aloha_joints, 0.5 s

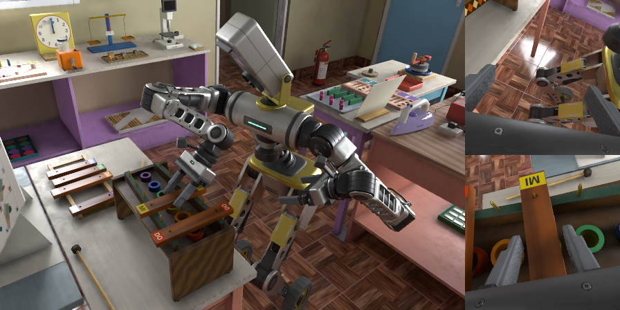R joints 108 7 -95 99 -119 97 103, 499 9 959, 72 -18 -67, -24 -97 1, 50. L joints -9 57 41 131 -47 97 -42, 245 239 959, -1 -85 -52, -100 -1 3, 110. Torso joints 276. Base. Camera 1016 625 1599, -66 -53 -53, -64 77 4
[-0.162, 0.995, 0.716, 2.285, -0.820, 1.694, -0.730, 1.00, 1.883, 0.130, -1.652, 1.735, -2.075, 1.700, 1.801, 0.45, 0.276, 0.000, 0.000, 0.000]

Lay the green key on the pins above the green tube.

[-0.162, 0.995, 0.716, 2.285, -0.820, 1.694, -0.730, 1.00, 1.946, 0.376, -1.592, 1.888, -2.027, 1.706, 1.685, 0.45, 0.276, 0.000, 0.000, 0.000]
